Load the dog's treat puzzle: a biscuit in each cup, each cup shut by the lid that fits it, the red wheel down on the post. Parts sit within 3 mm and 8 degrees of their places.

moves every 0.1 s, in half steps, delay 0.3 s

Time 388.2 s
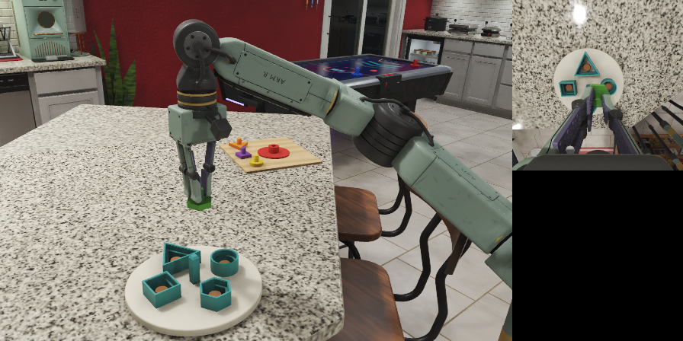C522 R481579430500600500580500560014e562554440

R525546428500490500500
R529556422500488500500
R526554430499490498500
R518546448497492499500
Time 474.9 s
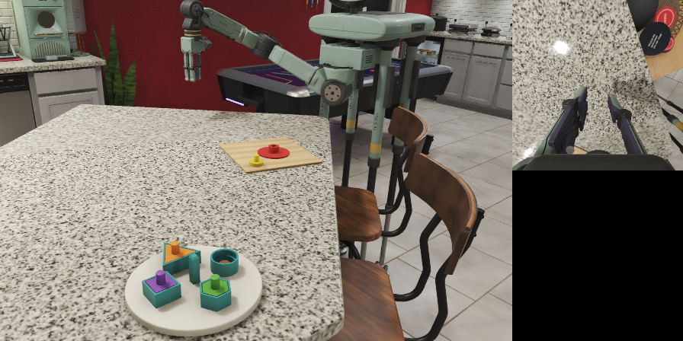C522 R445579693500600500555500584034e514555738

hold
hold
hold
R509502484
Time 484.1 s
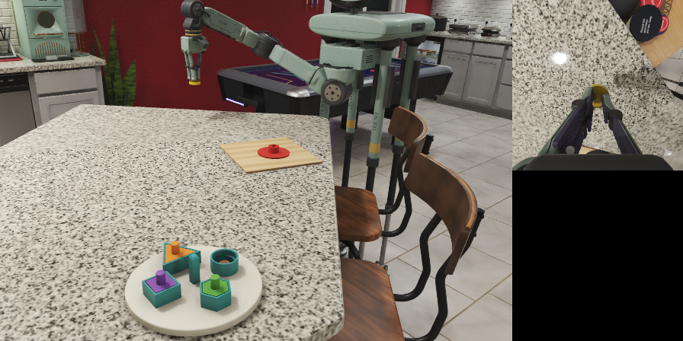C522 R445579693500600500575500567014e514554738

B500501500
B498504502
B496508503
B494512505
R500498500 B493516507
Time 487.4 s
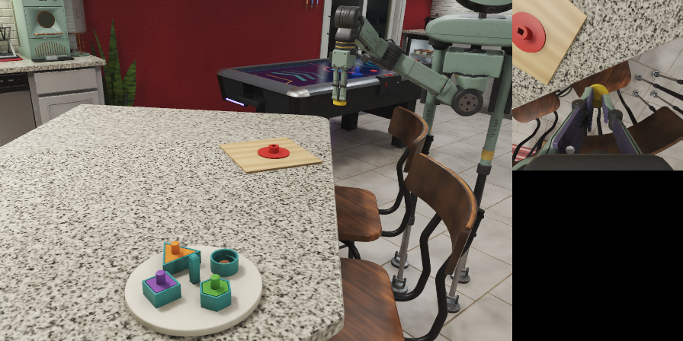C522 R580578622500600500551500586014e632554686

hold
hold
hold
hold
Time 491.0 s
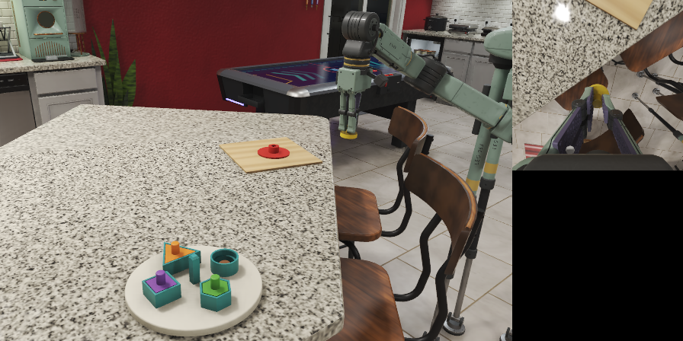C522 R566578531500600500568500574014e631554586

B564539482
B564540481
B566540481
B566540481
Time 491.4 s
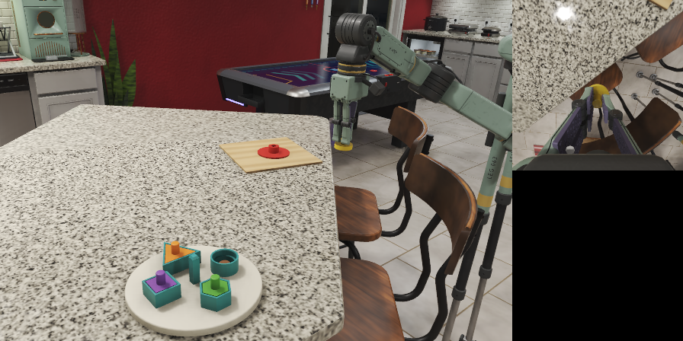C522 R557579506500600500572500569014e625554553

B565540482
B564540482
B564539482
B563538482
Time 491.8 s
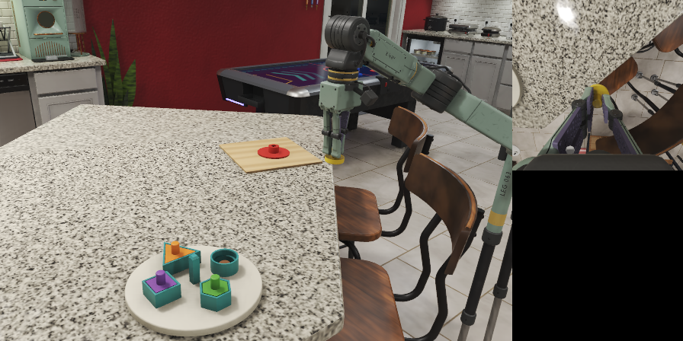C522 R548579483500600500576500565014e618554527

B562538482
B561538482
B560537483
B560537483
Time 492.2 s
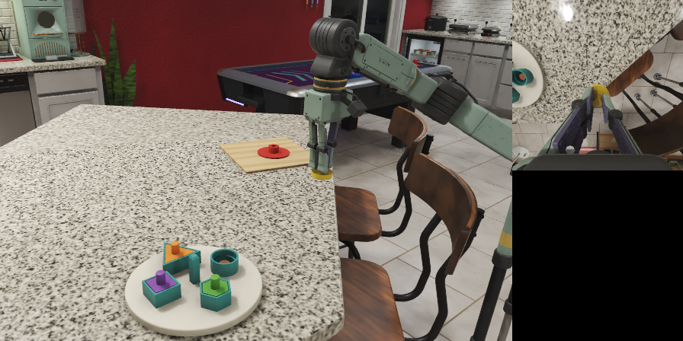C522 R537579462500600500579500561014e610554501

B558536483
B556535484
B556534484
B553532485
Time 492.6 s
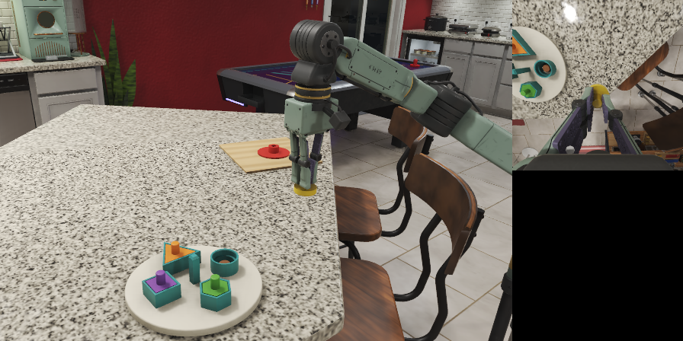C522 R527579442500600500582500557014e601554479

B551531485
B550531486
B547529487
B545528487
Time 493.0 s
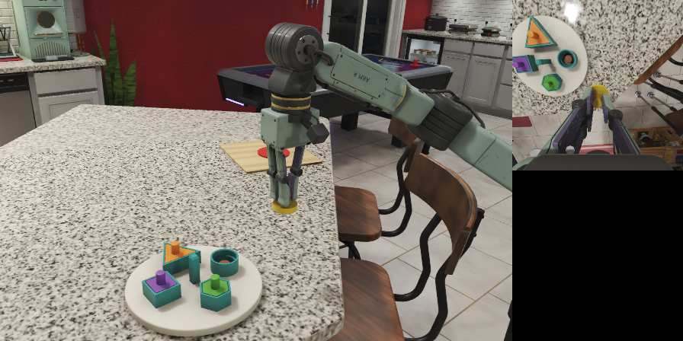C522 R516578426500600500585500552014e592554458

B543527487
B541526488
B538524489
B536522490
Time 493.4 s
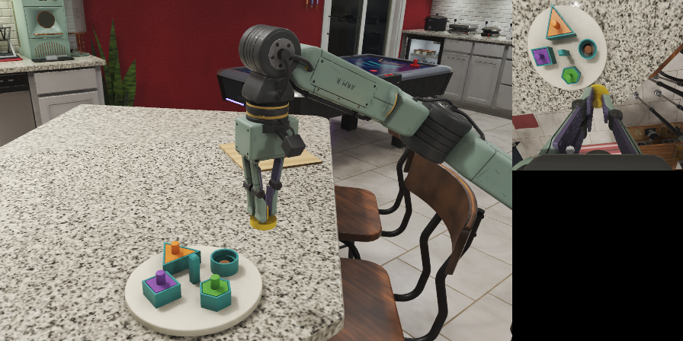C522 R506578412500600500587500549014e583554441

B533520491
B530519492
B527517492
B525516493
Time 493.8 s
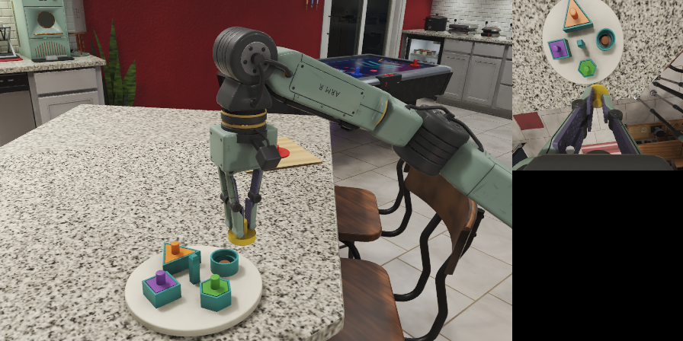C522 R499578402500600500588500547014e578554430

B521513494
B519512494
B516510495
B513508496
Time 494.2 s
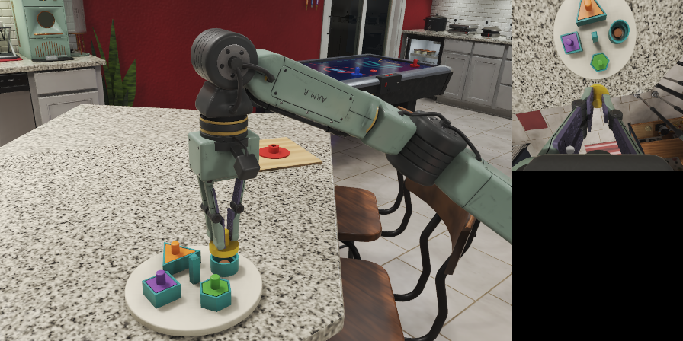C522 R492579393500600500590500545014e571554418

B510506497
B506504498
B503502499
hold
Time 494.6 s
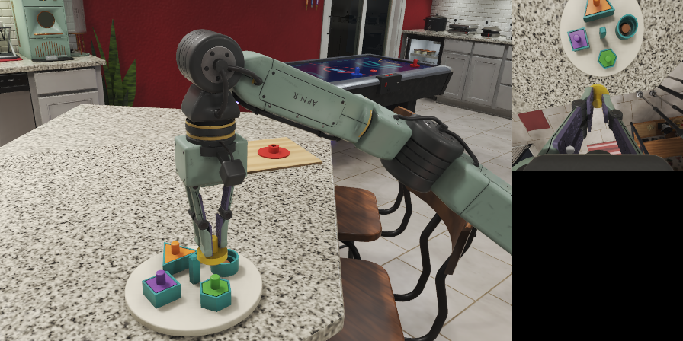C522 R489579389500600500590500543014e568554414

hold
hold
hold
R501506519
R504514543
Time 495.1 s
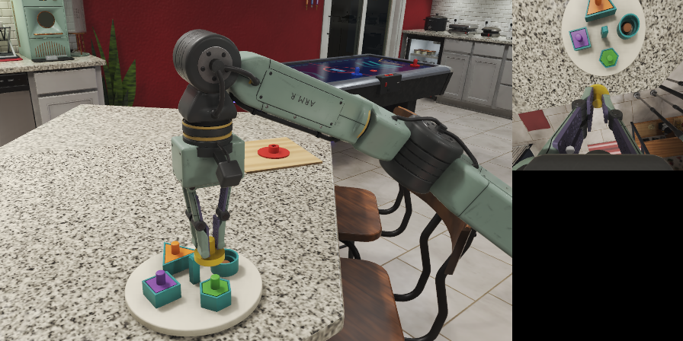C522 R489578389500600500590500543014e568554413

R506524571
R505532590
R507538600
R509540604
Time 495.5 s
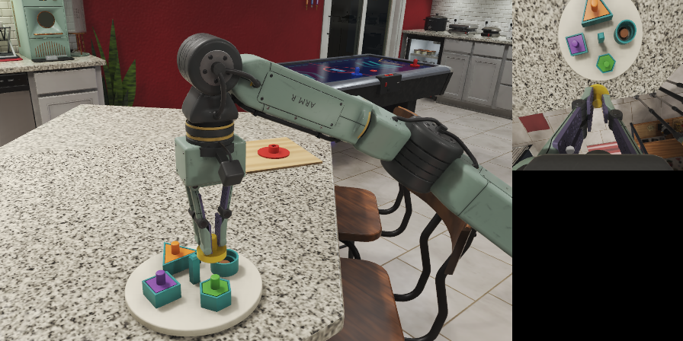C522 R489581395500600500590500543014e569555415

R508542602500500500500
R506542592
R504540565
R502532538
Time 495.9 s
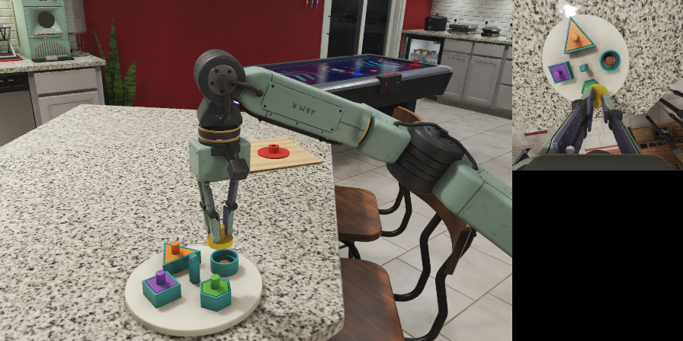C522 R491590420500600500590500543014e575561426

R502518516
hold
R500500500
hold
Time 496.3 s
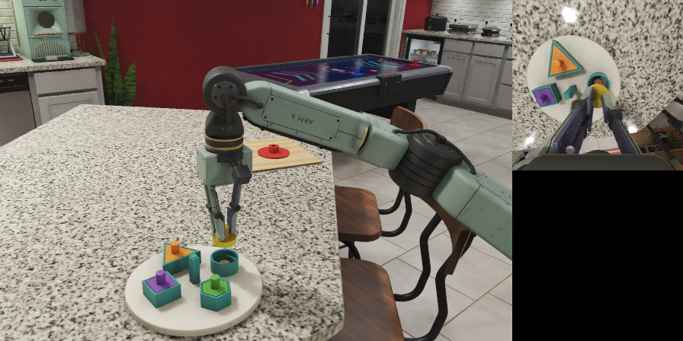C522 R492597429500600500590500543014e577565429

hold
R501504502
R499508503
R500510504
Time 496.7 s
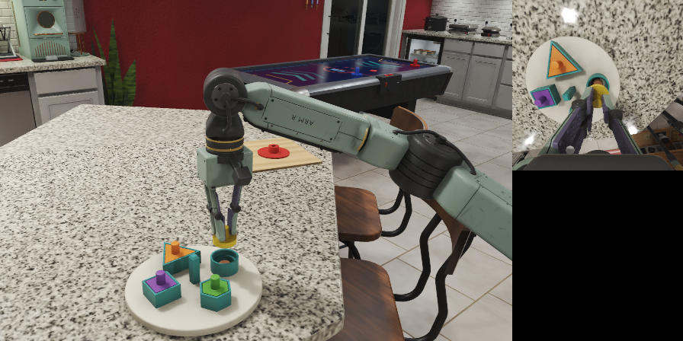C522 R492597429500600500590500543014e577565429

R499510503
R499510503
R499510503
R500510500
